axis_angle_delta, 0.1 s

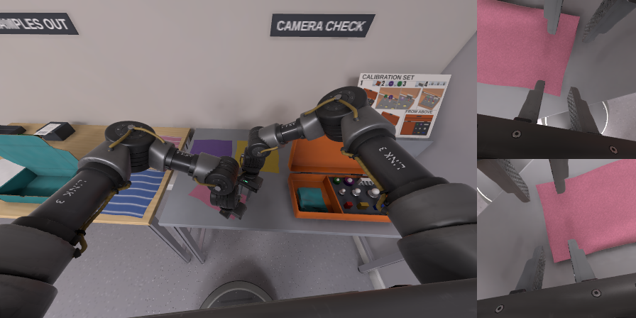R 495 -61 46, -17 18 -97, 60 80 4, 33. L 428 -12 45, 22 -11 -97, -59 -80 -4, 33. Base. Head -5 46. Camera 130 -7 660, 69 -6 -72, -9 -100 0

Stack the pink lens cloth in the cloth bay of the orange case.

right position: -0.2 0.1 -1.6; rotation: 0.00 0.02 -1.00 0.5
left position: -0.2 0.2 -1.6; rotation: 0.05 -0.04 -1.00 0.7
base: 0.0 0.0 0.0
